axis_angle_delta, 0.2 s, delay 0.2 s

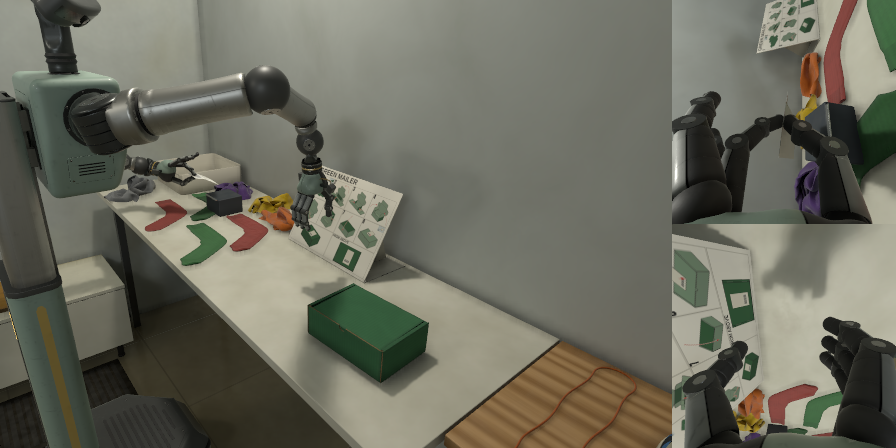R 593 -288 205, 9 0 -100, -99 -8 -9, 87, tips 0 -53 145, 23 52 146, 0 52 147, -23 51 147. L 527 447 174, 63 -77 -10, -17 0 -99, 0, tips 0 7 144, 23 -77 145, 0 -6 146, -23 -86 142. Base. Camera -184 -1283 702, 60 70 -38, 76 -65 2

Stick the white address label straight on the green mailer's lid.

right position: 0.0 -0.4 -0.1; rotation: 0.99 0.05 -0.15 0.2; gripper: 8.8; thumb: 0.0 0.0 0.0; index: 0.0 0.0 0.0; middle: 0.0 0.0 0.0; ring: 0.0 0.0 0.0
left position: 0.0 -0.4 0.2; rotation: 1.00 0.05 -0.04 0.2; thumb: 0.0 -1.1 -0.6; index: 0.0 -0.1 0.0; middle: 0.0 1.8 -1.0; ring: 0.0 -0.3 -0.2
base: 0.0 -7.0 -0.2
